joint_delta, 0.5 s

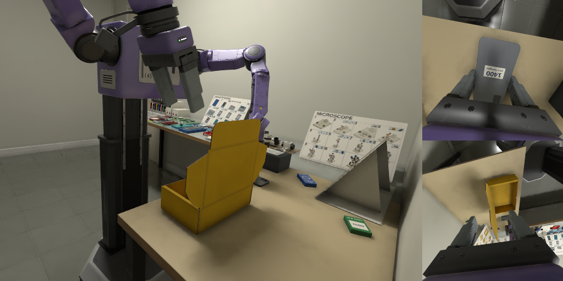R joints 149 40 15 95 -1 -69 -62, 527 -275 1071, 5 42 -91, -99 11 0, 70. L joints 104 24 31 96 -66 -42 63, 473 193 764, 0 0 -100, 10 99 0, 71. Torso joints 783. Base. Camera 829 -576 1106, -58 78 -25, 78 61 9

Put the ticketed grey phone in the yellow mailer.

R501501499501499500499500 L571501504553540467516490 B500500500
